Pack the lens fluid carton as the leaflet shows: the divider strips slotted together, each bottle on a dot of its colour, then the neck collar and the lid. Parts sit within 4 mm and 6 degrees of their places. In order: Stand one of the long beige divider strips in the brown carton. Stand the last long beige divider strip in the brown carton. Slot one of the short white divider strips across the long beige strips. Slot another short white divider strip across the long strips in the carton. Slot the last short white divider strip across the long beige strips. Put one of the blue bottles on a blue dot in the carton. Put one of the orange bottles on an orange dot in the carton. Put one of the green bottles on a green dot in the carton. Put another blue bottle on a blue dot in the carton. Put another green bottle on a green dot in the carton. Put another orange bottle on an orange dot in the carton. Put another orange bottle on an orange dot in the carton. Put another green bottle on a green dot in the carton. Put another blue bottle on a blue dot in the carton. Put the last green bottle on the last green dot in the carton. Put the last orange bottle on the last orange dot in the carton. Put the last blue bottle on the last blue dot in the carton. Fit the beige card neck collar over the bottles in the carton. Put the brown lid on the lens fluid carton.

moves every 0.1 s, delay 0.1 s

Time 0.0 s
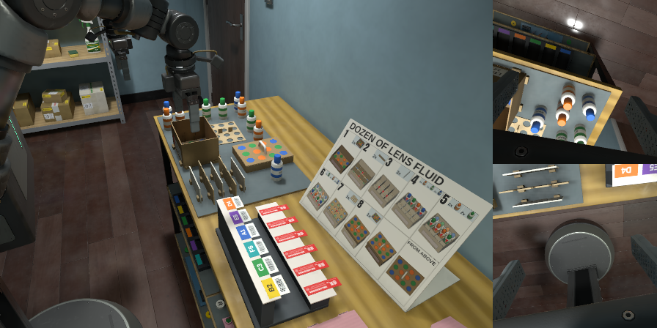C536 R461605443500600500545500411110e423520384 L390615550500600500455500589110e330529532

hold
R500498500 L500498500
R500495500e500495500 L500495500e500495500
R500490500e500489500 L500490500e500490500
R500484499e501483500 L500484499e500484501
R500479499e500479500 L500479499e500480500
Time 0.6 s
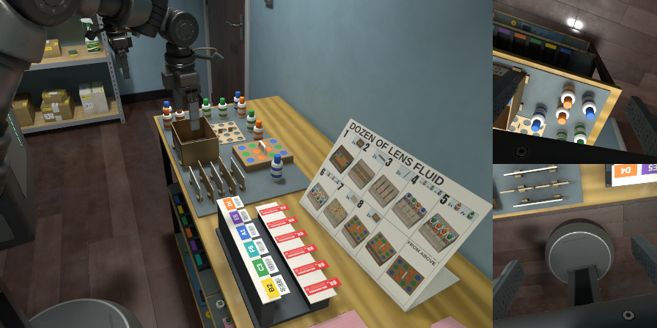C536 R462603443500600500545500411110e423518384 L390613550500600500455500589110e330527532

R500474500e499476499 L500474500e500476499
R500471500e498475500 L500471500e500474497
R500472500e498476499 L500472500e500475498
R500475500e499477500 L500475499e500476499
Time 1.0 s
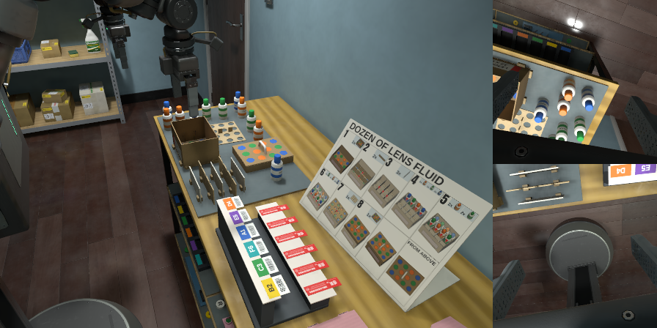C536 R461593443500600500545500411110e423509384 L390603550500600500455500589110e329518532

R500479499e501478500 L500479500e500478501
R500479500e501478500 L500479500e500478501
R500478500e500477500 L500478500e500477500
R500476500e499476500 L500476499e500476499
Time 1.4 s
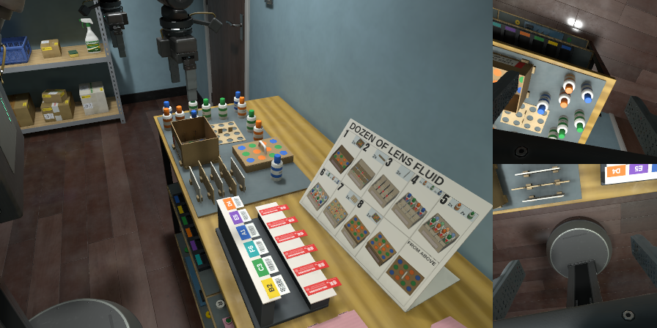C536 R461584443500600500545500411110e423500384 L390594550500600500455500589110e330509532

R500477499e500477500 L499477499e500477500
R499477499e500477500 L499476500e500477500
R500477500e500477500 L500476500e500477500
R500477500e500477500 L501477500e500477500
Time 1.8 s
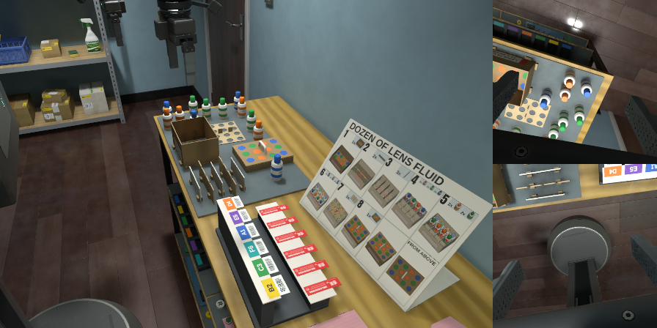C536 R461574443500600500545500411110e422491384 L390585550500600500455500589110e329500532

R500477500e500477500 L500477500e500477500
R500477500e500477500 L500477500e500477500
R500477500e500477500 L500477500e500477500
R500478500e501477500 L500478500e500478501
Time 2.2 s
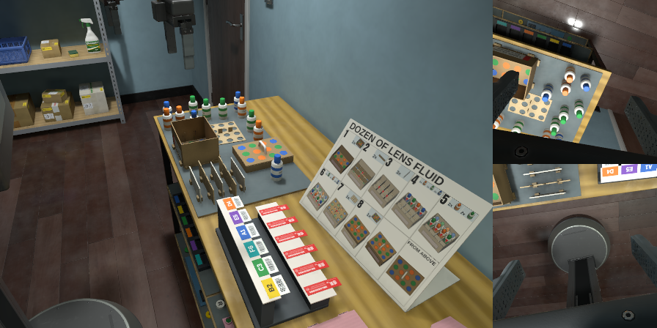C536 R461565443500600500545500411110e422482384 L390576550500600500455500589110e329490532

R500478500e501477500 L500478500e500478501
R500477500e500477500 L500477500e500477500
R500476500e500477500 L500476499e500476499
R500477499e500477500 L500477499e500477500
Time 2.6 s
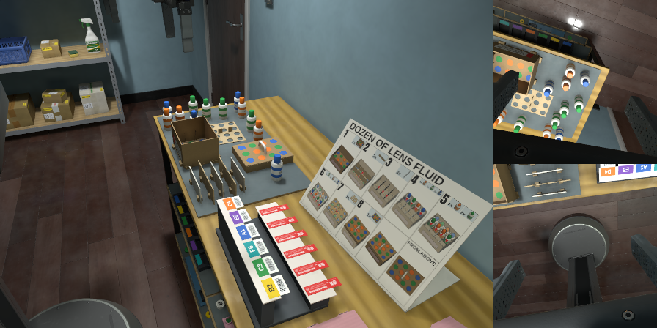C536 R461556443500600500545500411110e422473384 L390567550500600500455500589110e329481532

R500479499e501477500 L500479499e500478501
R500483499e502478500 L500483500e500480503
R500488500e502484500 L500488500e500485503
R500492500e501490500 L500493500e500491501
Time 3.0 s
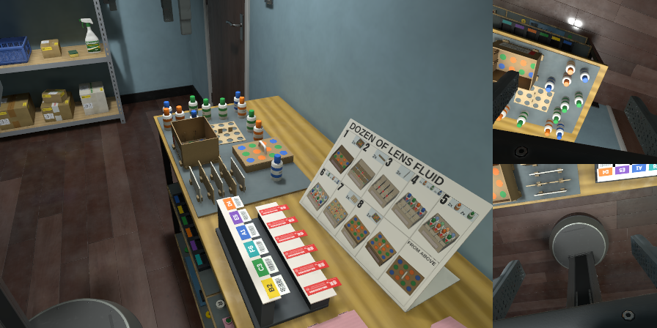C536 R461548443500600500545500411110e423464384 L390558550500600500455500589110e330473532

R500497500 L500497500
hold
hold
hold
hold
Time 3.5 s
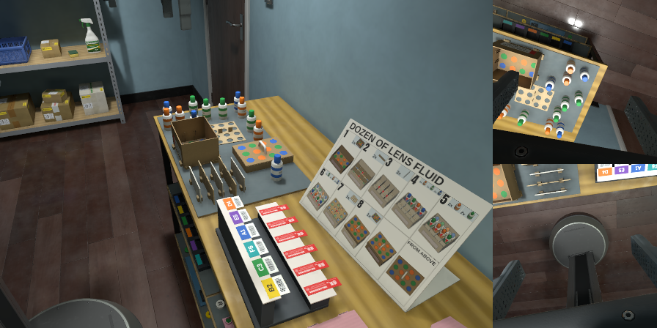C536 R461546443500600500545500411110e423461384 L390557550500600500455500589110e330470532

B501500501
B509500510
B524501525
R502501503 L501501503 B539501541
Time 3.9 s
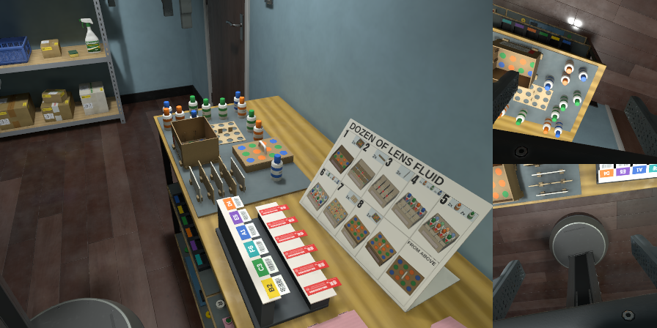C536 R462546446500600500547500412110e425461386 L389556552500600500453500588110e330470533

B550502551
R505503508 B554503557
R503502506 B551503554
B541502542
